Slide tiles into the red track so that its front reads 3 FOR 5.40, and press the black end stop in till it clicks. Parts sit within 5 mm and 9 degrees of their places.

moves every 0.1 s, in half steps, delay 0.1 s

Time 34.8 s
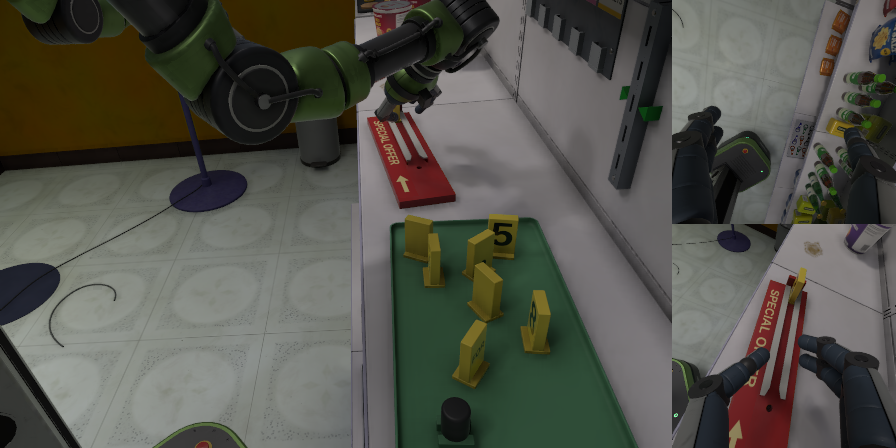C534 R525594465501569572586463534030t500476645i512523646m488523646e466552380 L420599585509599512599490512126t500575645i512426647m488426647e374544493

R499500402507476456500
R501500409502474456500
R501500415498474458500
R501498418493472459500
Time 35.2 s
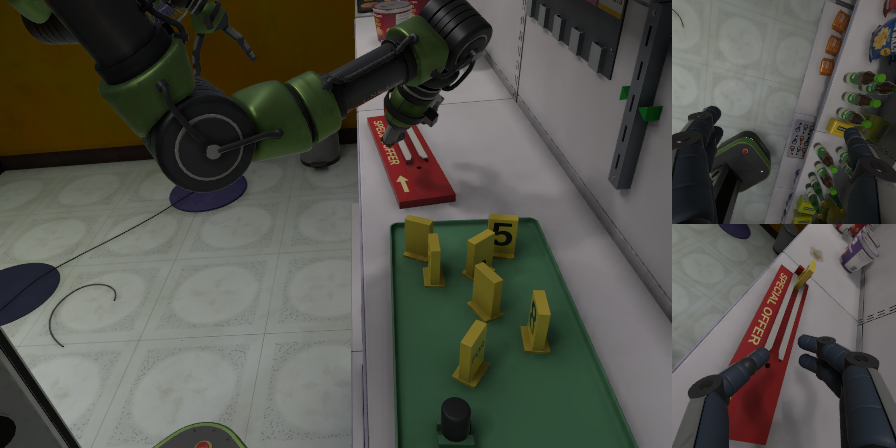C534 R525594449507565576569442543030t500476645i512523646m488523646e457557371 L420599585509599512599490512126t500575645i512426647m488426647e374544493

R499498422490470462500
R499498425486468463500
R499498428483468466500
R502498431480466469500
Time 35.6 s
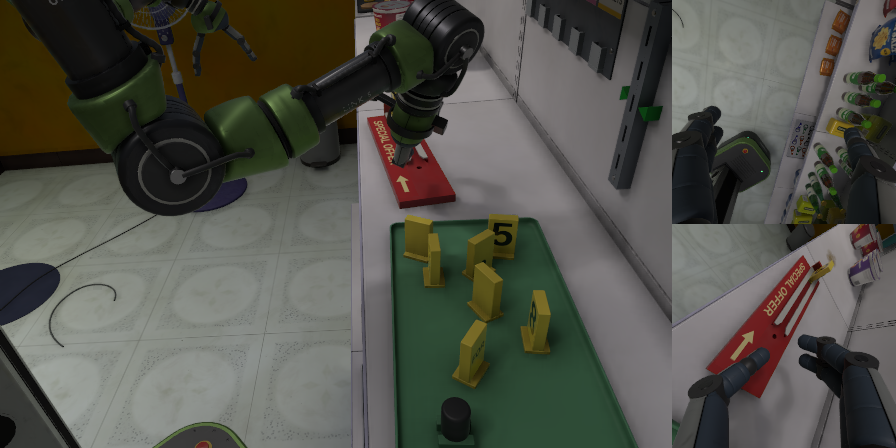C534 R525594434509568573542431559030t500476645i512523646m488523646e451558367 L420599585509599512599490512126t500575645i512426647m488426647e374544493

R501498432478466472500
R502498434476466473500
R501498435475466474500
R502498436472464477500
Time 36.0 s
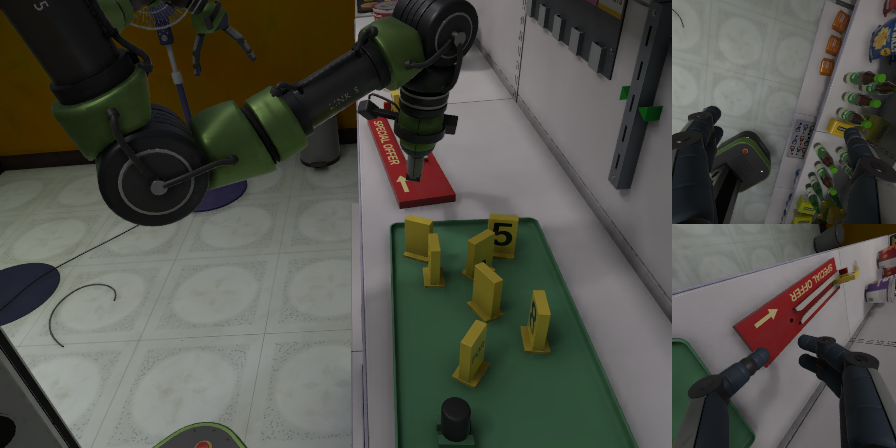C534 R525594425507574566521434572030t500476645i512523646m488523646e448559365 L420599585509599512599490512126t500575645i512426647m488426647e374544493

R502496436470464481500
R502498436468464484500
R501498435468464487500
R501498435466464491500
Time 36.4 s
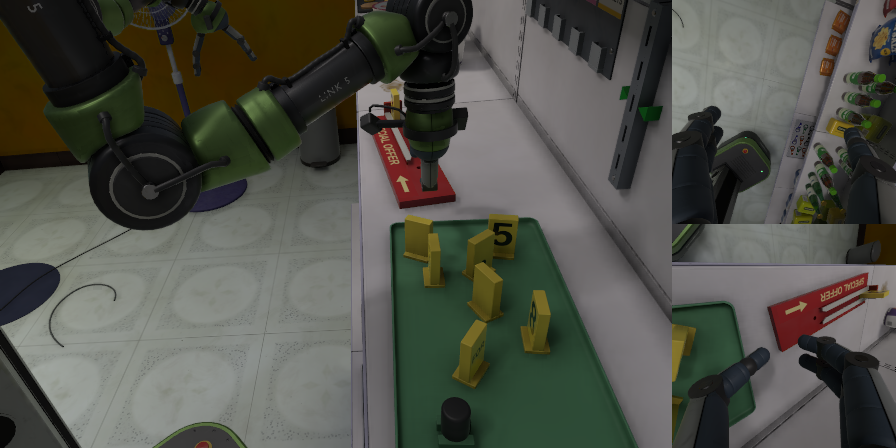C534 R526594414503584554497446584030t500476645i512523646m488523646e447559365 L420599585509599512599490512126t500575645i512426647m488426647e374544493

R502498434465464493500
R503496432463466497500
R502498431463466500500
R502498428463468505500
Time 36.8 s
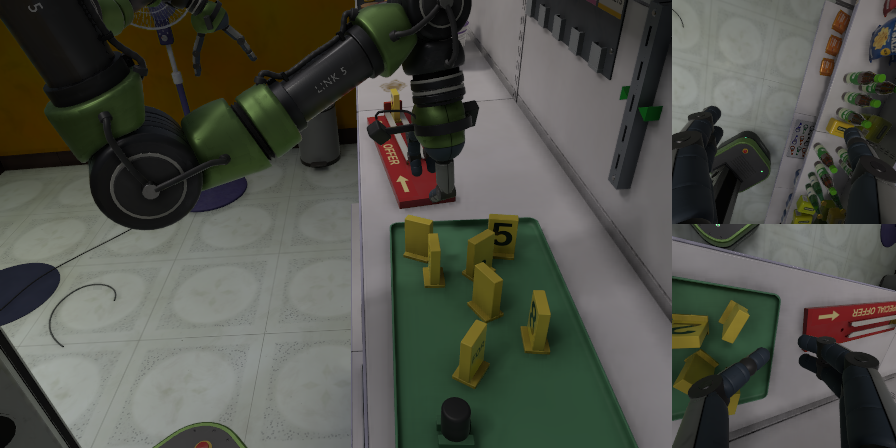C534 R526594401496594533475467591030t500476645i512523646m488523646e448559365 L420599585509599512599490512126t500575645i512426647m488426647e374544493

R502498425462468510500
R504498421462472515500
R504500418462472518500
R502500414463476522500
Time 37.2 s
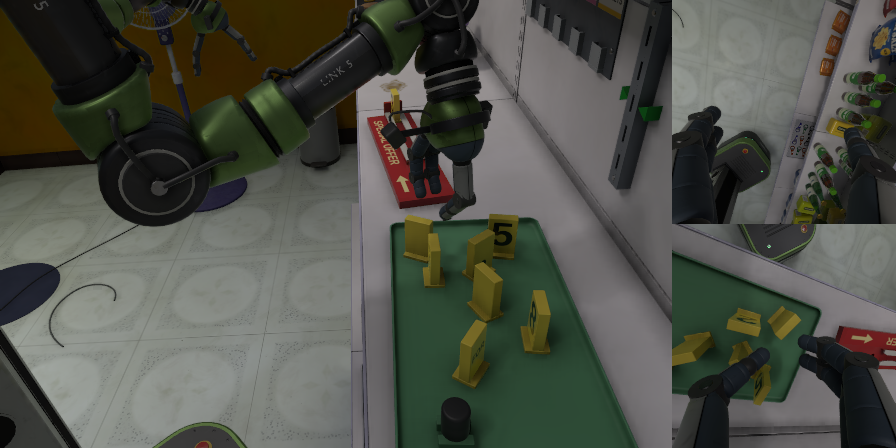C534 R527594389487598513462483591030t500476645i512523646m488523646e451559366 L420599585509599512599490512126t500575645i512426647m488426647e374544493

R504500410464478527500
R505500405467482532500
R505500402469484537500
R505500400473488541500
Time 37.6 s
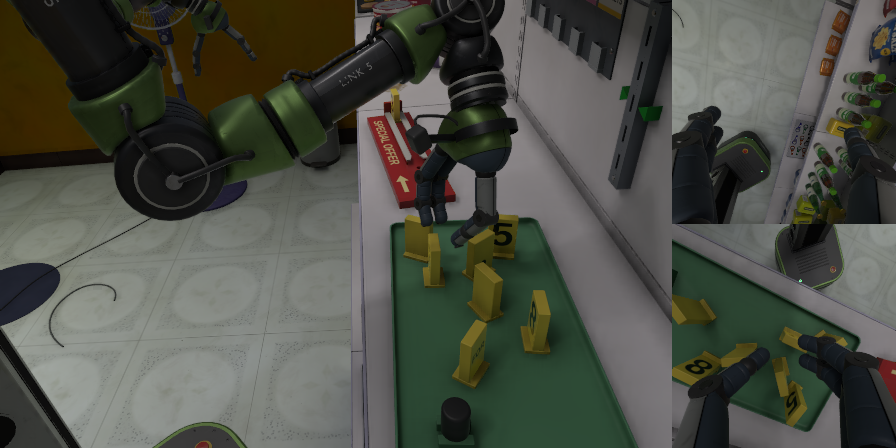C534 R527594374471595491453494588030t500476645i512523646m488523646e456557366 L420599585509599512599490512126t500575645i512426647m488426647e374544493

R505500397478492544500
R505502394483494545500
R505502394487496544500
R502502400490490532500
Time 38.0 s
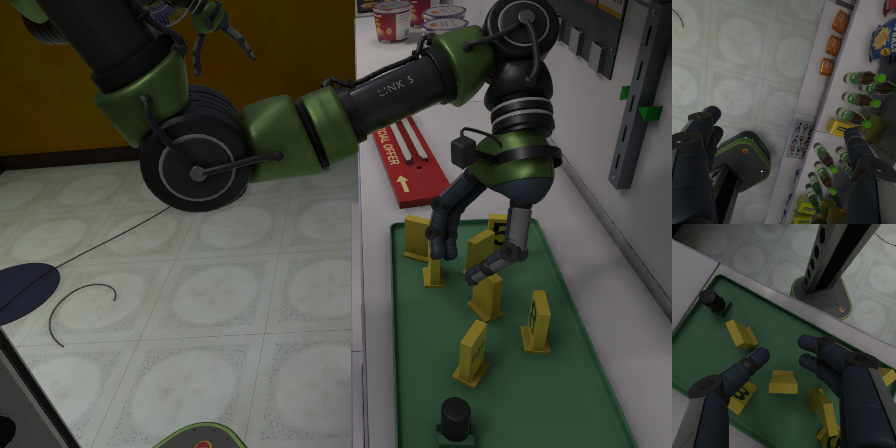C534 R528594357448583478450492586030t500476645i512523646m488523646e465555365 L420599585509599512599490512126t500575645i512426647m488426647e374544493

R499500411494486517500
R499498439497486506500
hold
hold
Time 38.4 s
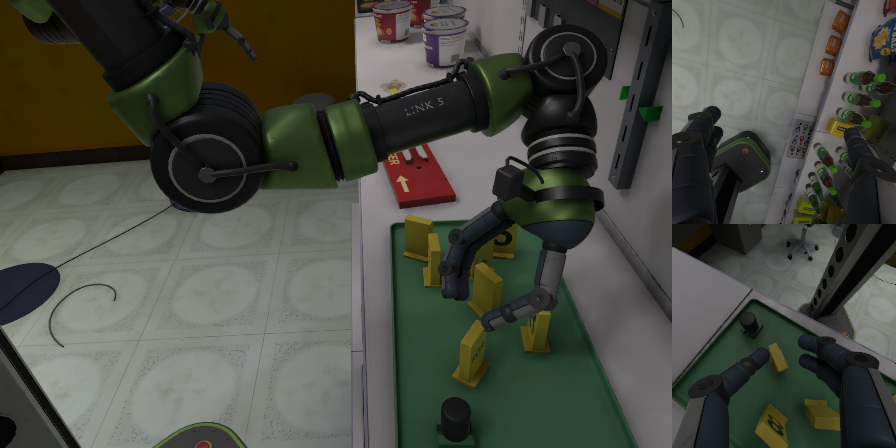C534 R528594343441576472446489583030t500476645i512523646m488523646e465555362 L420599585509599512599490512126t500575645i512426647m488426647e374544493

hold
R499500499
hold
hold
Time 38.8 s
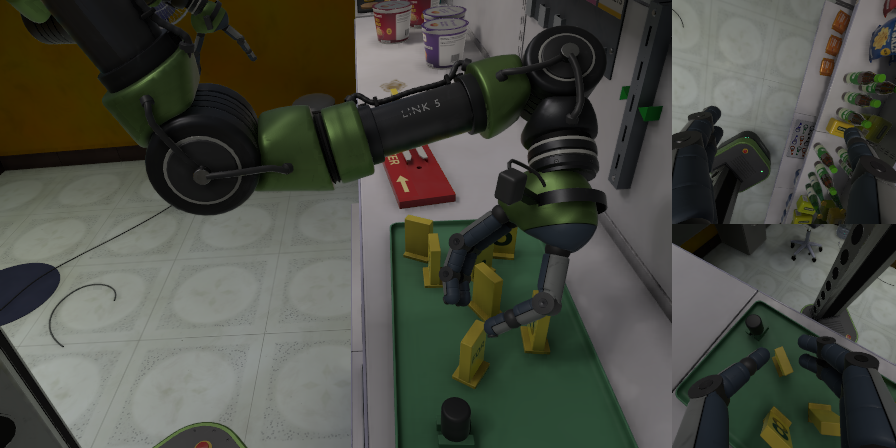C534 R528594342442576471445490583030t500476645i512523646m488523646e465555362 L420599585509599512599490512126t500575645i512426647m488426647e374544493

hold
R497502500
hold
hold
hold
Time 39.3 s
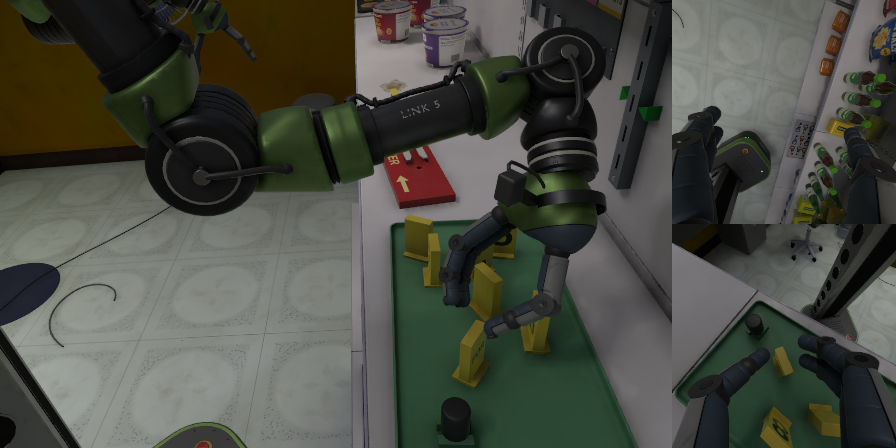C534 R528594343442576471445490583030t500476645i512523646m488523646e465555362 L420599585509599512599490512126t500575645i512426647m488426647e374544493

hold
R500514500
R500530500
R500548500
R500558500
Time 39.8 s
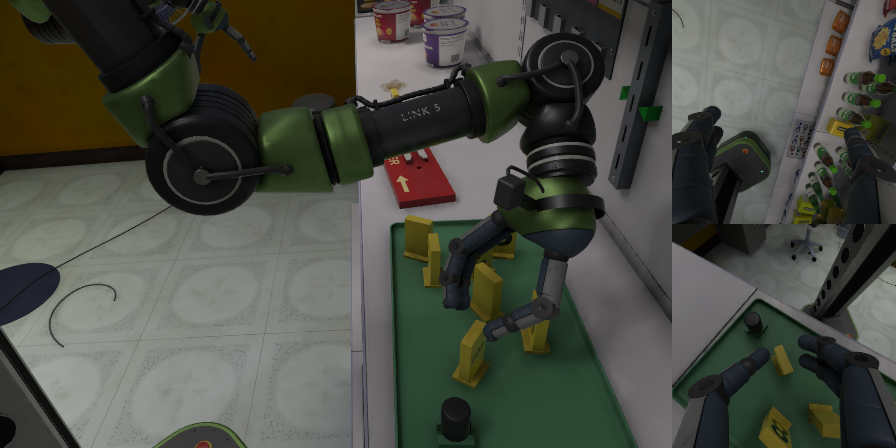C534 R528597343442576471445490583030t500476645i512523646m488523646e465555362 L420599585509599512599490512126t500575645i512426647m488426647e374544493

R499554499
R499542499
R499526499
hold
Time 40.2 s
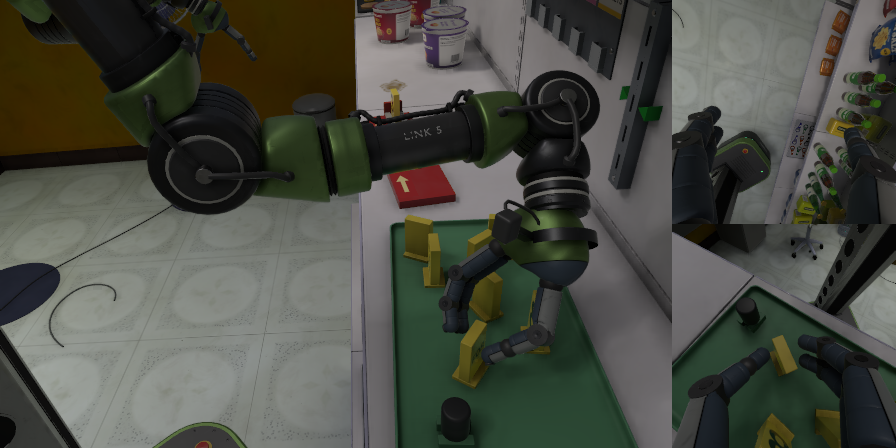C534 R528606343442576471445490583030t500476645i512523646m488523646e466555363 L420599585509599512599490512126t500575645i512426647m488426647e374544493

hold
Rt500504500i500496500m500496500
Rt500505500
Rt500505500i500495500m500496500
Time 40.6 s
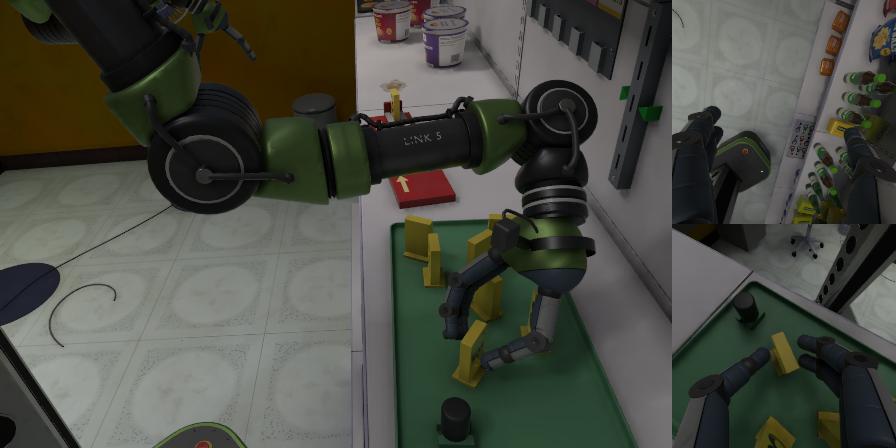C534 R528607343442576471445490583025t500479645i512521646m488521646e466555363 L420599585509599512599490512126t500575645i512426647m488426647e374544493

Rt500505500i500495500m500496500
Rt500505500i500495500m500496500
Rt500505500i500495500m500496500
Rt500505500i500495500m500495500
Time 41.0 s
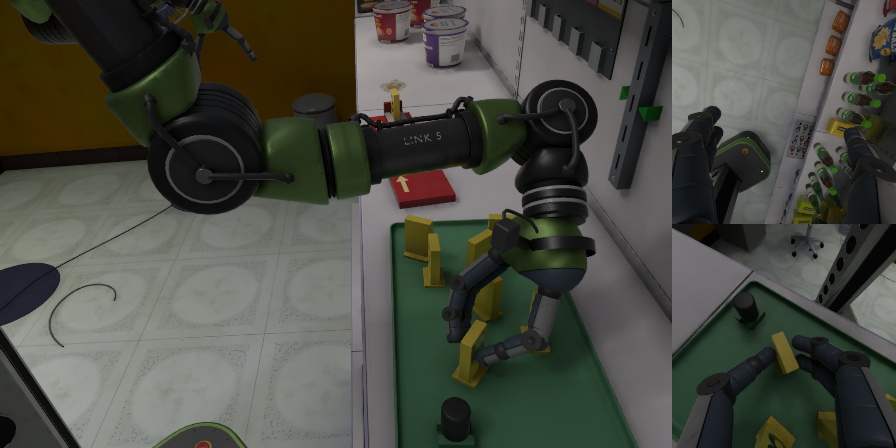C534 R528607343442576471445490583014t500484645i512515646m488517646e466555363 L420599585509599512599490512126t500575645i512426647m488426647e374544493

Rt500505500i500495500
Rt500501500i500495500m500500501
Rt500502500i500499500m500499500
Rt500513494i500491496m500490496
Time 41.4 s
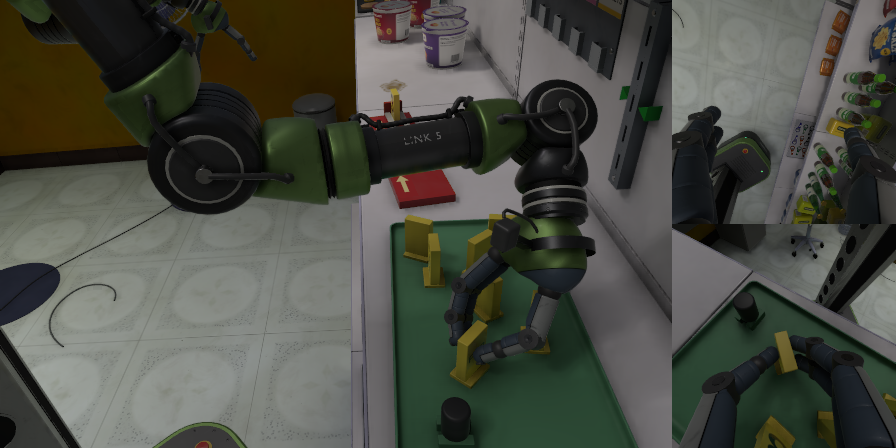C534 R528607343442576471445490583011t500486646i512512647m488515647e466555363 L420599585509599512599490512126t500575645i512426647m488426647e374544493

Rt500524486i500482491m500481491
Rt500531480i500476487m500475488
Rt500529482
hold
